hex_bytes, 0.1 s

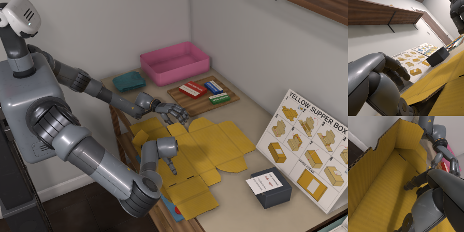R -79 1083 1095, 22 97 9, -29 -2 96, 68, tips 17 -13 122, 28 99 126, 6 44 75, -13 40 67. L -40 1071 1335, 62 68 -39, -56 74 37, 54, tips 17 -11 123, 27 -82 125, 6 -82 124, -16 -82 121. Base. Camera 1123, -4 61 79, 100 6 0

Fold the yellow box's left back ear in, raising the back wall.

7A481083B7FD79881C4418008008008028147FA800800800800800800800800800800800800706800800800800800800800800800800800800800800800
